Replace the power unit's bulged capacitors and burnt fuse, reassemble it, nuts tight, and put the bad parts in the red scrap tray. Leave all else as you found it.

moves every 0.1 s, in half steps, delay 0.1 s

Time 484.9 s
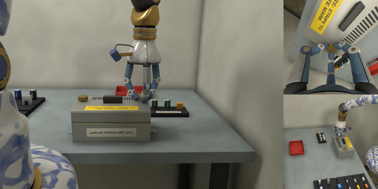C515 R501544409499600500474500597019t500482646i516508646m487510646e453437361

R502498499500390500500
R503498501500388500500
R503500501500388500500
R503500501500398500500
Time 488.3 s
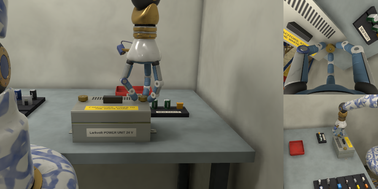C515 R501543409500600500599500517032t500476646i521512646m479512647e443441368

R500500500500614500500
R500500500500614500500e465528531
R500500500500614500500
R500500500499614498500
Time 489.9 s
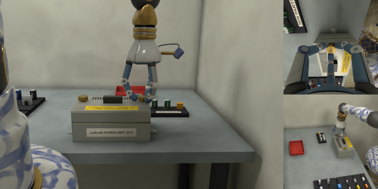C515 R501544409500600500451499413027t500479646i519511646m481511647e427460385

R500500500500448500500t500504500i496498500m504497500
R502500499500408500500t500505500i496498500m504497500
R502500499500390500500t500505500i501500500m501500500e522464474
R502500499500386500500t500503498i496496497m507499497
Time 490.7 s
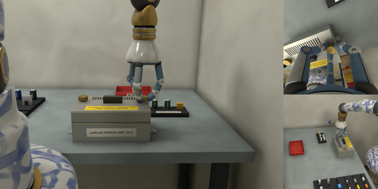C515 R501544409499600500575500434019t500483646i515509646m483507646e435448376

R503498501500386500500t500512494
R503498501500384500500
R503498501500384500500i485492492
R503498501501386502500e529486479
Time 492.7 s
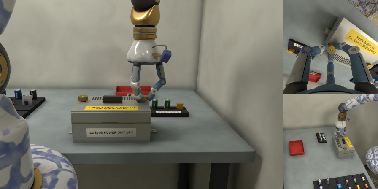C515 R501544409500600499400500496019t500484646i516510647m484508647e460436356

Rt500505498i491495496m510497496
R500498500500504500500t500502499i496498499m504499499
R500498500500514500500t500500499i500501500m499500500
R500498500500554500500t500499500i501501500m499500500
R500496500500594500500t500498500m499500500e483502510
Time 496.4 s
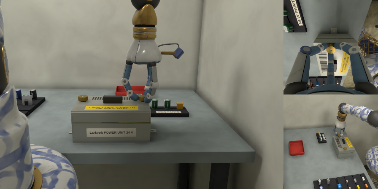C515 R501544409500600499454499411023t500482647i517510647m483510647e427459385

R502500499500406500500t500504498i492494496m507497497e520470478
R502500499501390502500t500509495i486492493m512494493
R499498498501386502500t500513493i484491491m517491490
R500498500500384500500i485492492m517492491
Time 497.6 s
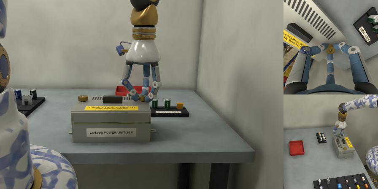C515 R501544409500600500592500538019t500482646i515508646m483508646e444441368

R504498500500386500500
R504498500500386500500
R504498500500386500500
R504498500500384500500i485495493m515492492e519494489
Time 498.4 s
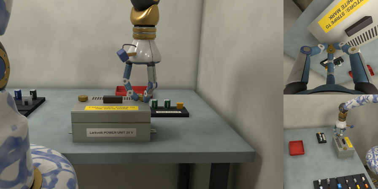C515 R501544409500600500447500585019t500483646i516508646m484508646e455437359

R504498503500386500500i483495492
R504498503500384500500
R501498502500392500500
R501498502500434500500
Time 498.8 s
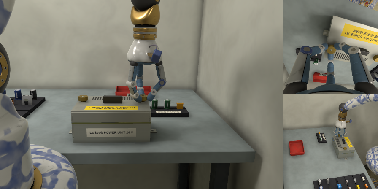C515 R501544409500600500401500514019t500483646i515509646m484509646e459436357

hold
R501500502500498500500i484493492m516491491
Re494502506
hold
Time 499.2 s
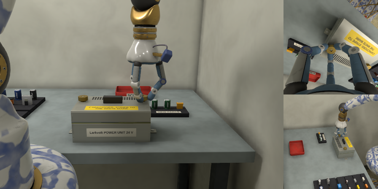C515 R501544409500600500400500494019t500484646i515510646m483508646e460436356

hold
R500500500500500500500
hold
hold
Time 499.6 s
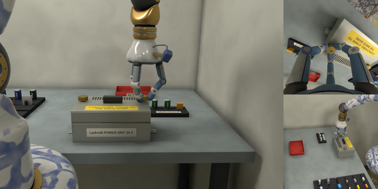C515 R501544409500600500400500493019t500484646i515510646m483508646e459436356

hold
R500500500500500500500
Ri485492493m517492491
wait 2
Rt500511495i486493493m516492491
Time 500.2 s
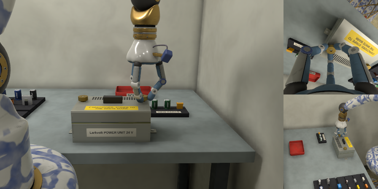C515 R501544409500600500400500493019t500484646i515509646m483509646e459436356

R501500502500504500500t500505498i493497497m508496496
R501498502500516500500t500499500i500501500m500499500
R499496503500554500500i501501500m499500500
R499496503500594500500t500498500m498500500
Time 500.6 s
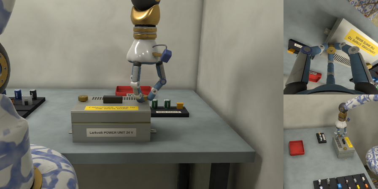C515 R501544409500600500400500499021t500483646i516509647m483510646e459436356

R500496500500612500500t500498500i500501500m498501500
R500498500502616499500t500497500i500502499m497501500
R500500500502616499500i501502499m498501500
R500500500500614500500e478506517
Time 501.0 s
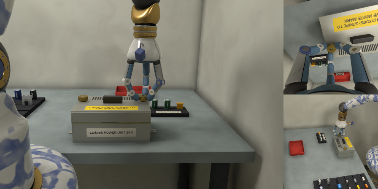C515 R501543409500600500428500570026t500480646i518511647m481510647e456436358

R500498500500614500500
R500498500500614500500t500499500i502500500
R500500500500616500500t500498500m500501500
R500500500500616500500
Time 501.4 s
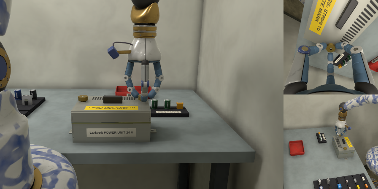C515 R501543409500600500507500600029t500479646i519512646m480511646e452437361

R500500500500614500500
R500500500500614500500e472512523
R500500500500614500500t500499500
R498500501500614500500
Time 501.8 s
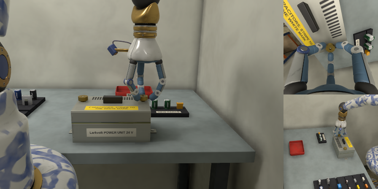C515 R501543409500600500581500558031t500477646i521512646m480512647e447439365

R500500500500616500500
R500500500500616500500e467522527
R500500500500614500500
R499500498499614498500
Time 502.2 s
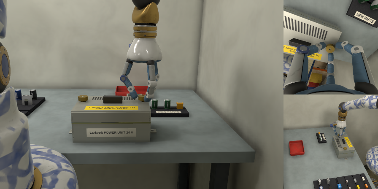C515 R501543409499600500597501475031t500476646i521512646m480512647e441443370

R499500498499614498500
R500500500500614500500e466532533
R500500500500614500500
R500502500500614500500
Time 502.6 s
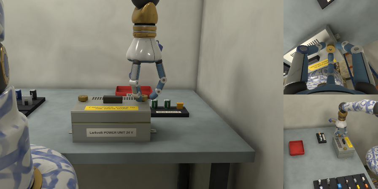C515 R501543409500600500543500410031t500476646i521512646m480512647e434449377

R500504500499616498500
R500504500499608498500
R500502500500566500500
R500500500500522500500
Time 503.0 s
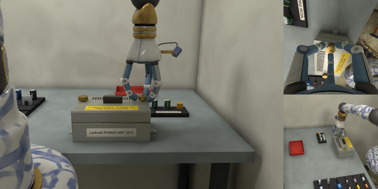C515 R501544409500600499460499408032t500476646i521512646m480512647e428457383

hold
hold
Rt500502500i498499500m502499500
Rt500504500i496498500m504498500
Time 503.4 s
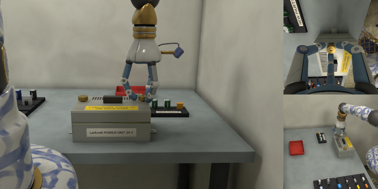C515 R501544409500600500452500413031t500476646i521512646m480512647e427458384

R500500500500498500500
R500500500500488500500t500504500i496498500m504498500e500500500
R501500497500448500500t500504501i496498500m501500500
R502500499500406500500t500504501i500499500m500500499
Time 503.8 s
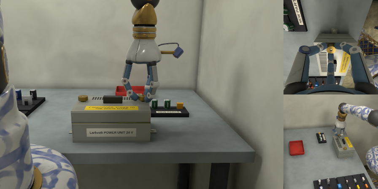C515 R501544409500600499460499408024t500481646i517510647m482510647e427458384

R502500499501388502500t500500499i499498499m502499499e526464472
R500500500501386502500t500505497i493495496m508495496
R500498500500384500500t500510494i487493493m515492493
R502498499500384500500t500513494i484491491m518491491
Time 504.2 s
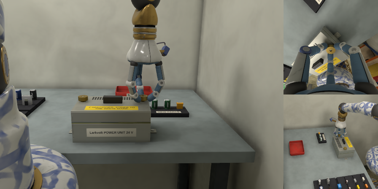C515 R501544409499600500541500409021t500482646i515509646m483509646e433451378

R502498499500386500500
R502496499500386500500i486490492m518494492e528474473
R502496499500384500500
R502498499500384500500m517495492
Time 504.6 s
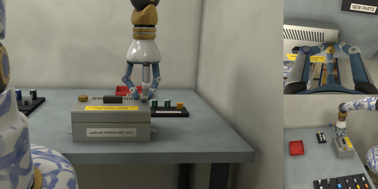C515 R501544409500600500596500473019t500482646i515509646m483507646e439444372

R503498501501386502500
R503498501501386502500
R503498501500384500500e523488480
R503498501500384500500
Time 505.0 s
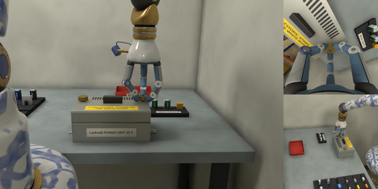C515 R501544409500600500582500557019t500482646i515508646m484507646e447440365

R503498501500386500500
R503498501500386500500
R503498501500386500500
R503498501500384500500
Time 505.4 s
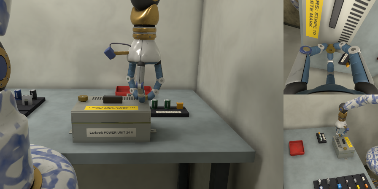C515 R501544409500600500509500600019t500482646i516508646m485508646e452437361

R502498499500384500500t500513494m515495493e515496489
R502498499498386501500
R501498502498386501500
R503500501500384500500
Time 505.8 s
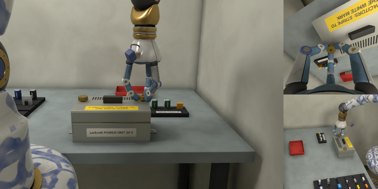C515 R501544409500600500429500571019t500483646i516508646m485509646e456436359

R500500500500384500500
R500498500500394500500
R502498499500434500500
R502500499500476500500
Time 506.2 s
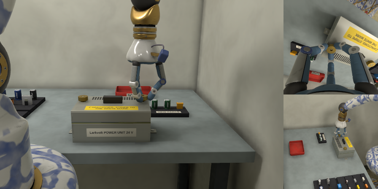C515 R501544409500600500400500498019t500483646i516509646m485509646e460436356

Ri483489490m515493492
Ri484490491
R500500500500502500500t500508496i488492493m512495494
R500500500500504500500t500503499i496497498m504498498
R500498500500514500500t500499500i500501500m499500500
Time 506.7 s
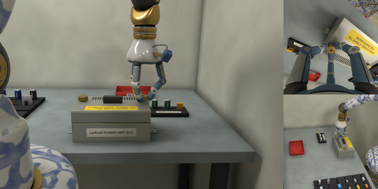C515 R501544409500600500400500494019t500483646i516509646m485509646e460436356

R500500500500554500500t500499500i501501500m499501500
R500500500500594500500t500498500i501501500m499501500
R500500500500612500500t500498500i501501500m498501500e478504514
R500500500500614500500t500497500i502502500m497501500
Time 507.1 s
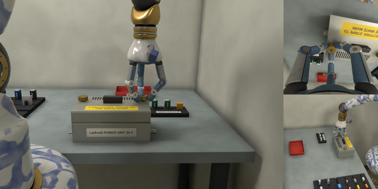C515 R501544409499600500409500542025t500481646i519510647m483511647e459436357

R500500500500614500500
R500498500500616500500t500498500m497501500
R500500500499616498500t500498500
R500500500499614498500
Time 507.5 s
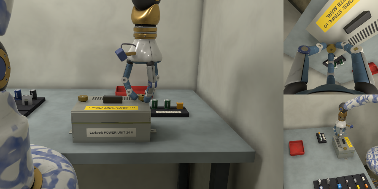C515 R501543409500600500474500597030t500478646i521512647m480512647e455437359

R500500500500614500500e476508518
R500500500500614500500
R498500501500614500500t500499501
R500498500502614499500
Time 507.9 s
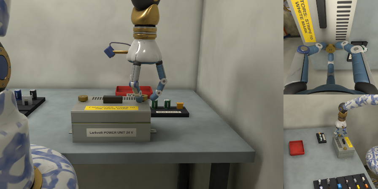C515 R501544409500600500557501582031t500477646i521512647m479512647e450438363

R501500497500614500500t500499500e471512521
R499500498500616500500
R498500501500616500500
R500500500500614500500
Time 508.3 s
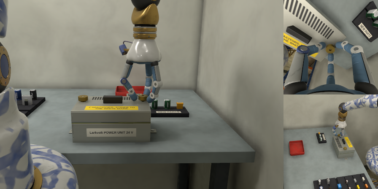C515 R501544409500600500600500508032t500476646i521512647m479512647e444441368

R500500500499614498500
R500500500499614498500e465528531
R500500500502614499500
R500500500502614499500
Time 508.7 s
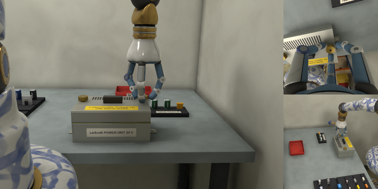C515 R501544409500600500571500429032t500476646i521512647m479512647e437446374

R500500500500614500500
R500500500500614500500e469540535
R500500500500616500500
R500500500500608500500
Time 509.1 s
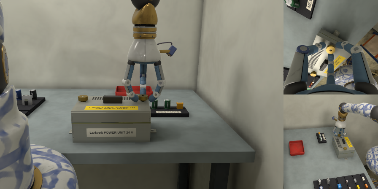C515 R501544409500600500491500400032t500476646i521512647m479512647e431453380

R500500500500566500500
R500500500500522500500
hold
hold
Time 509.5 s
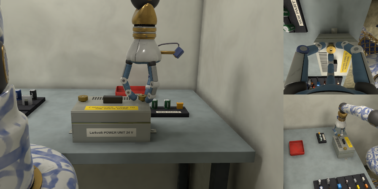C515 R501544409500600500452500412032t500476646i521512647m479512647e427458384

Rt500505500i495497500m505497500
hold
R500500500500496500500t500505500i495497500m505497500
R500500500500488500500t500505500i495497499
R502500499500448500500t500505500i499500499m501499499
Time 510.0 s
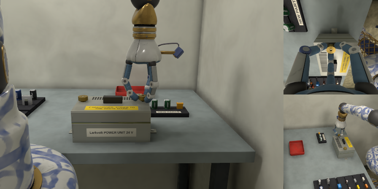C515 R501544409500600500455500411023t500481646i517510647m483510647e427458384

R502500499500406500500t500501500i497499499m503499499e518472479
R500498500500390500500t500504497i492494496m509495496
R500498500500386500500t500510495i486491493m516492492
R500498500500384500500t500513494i483489491m519490490
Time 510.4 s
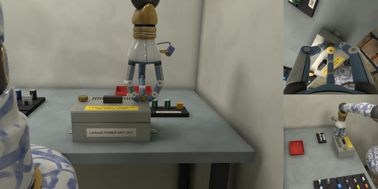C515 R501544409500600500521500402021t500482646i515509647m483509647e431453380

R500498500500386500500t500513494i484490491m518491490
R500498500500386500500
R502498499500384500500e529476474
R502498499500384500500i485492492
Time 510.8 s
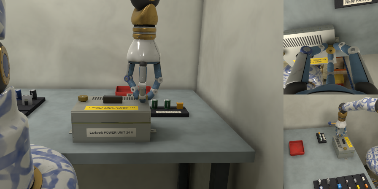C515 R501544409500600500589500454019t500482646i515508646m484509647e438445373

R502498499500386500500
R502498499498386501500
R502498499498386501500
R503498498500386500500
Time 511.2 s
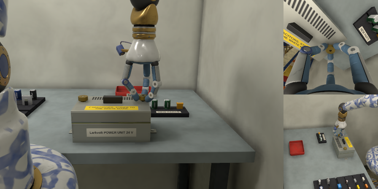C515 R501544409500600499592500538019t500482646i515508646m484508647e445440367

R503498498501386502500e524490482
R504498500500386500500
R504498500500386500500
R504498500500386500500m516491491
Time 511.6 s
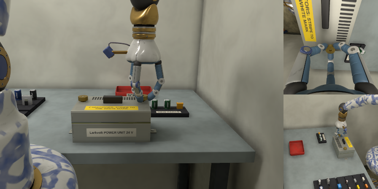C515 R501544409500600500530500595019t500482646i515507647m485509646e450438362

R504498500498384501500
R503498501500384500500
R503498501500386500500
R503498501500386500500e512498493
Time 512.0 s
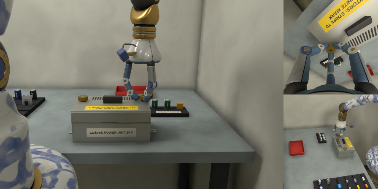C515 R501544409500600500446500584019t500482646i516507647m485509646e455436359

R504498503500386500500
R503498501500386500500t500513493i483493491m515490491
R503498501500394500500
R503498501500434500500
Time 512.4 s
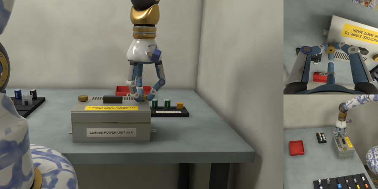C515 R501543409500600500401500514019t500483646i515508647m485509646e459436357

R501498502500476500500
hold
hold
R500500500500500500500
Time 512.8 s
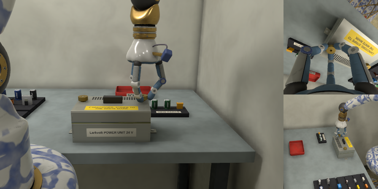C515 R501543409500600500400500493019t500483646i515509647m484509647e460436356

hold
hold
hold
R500500500500500500500
hold
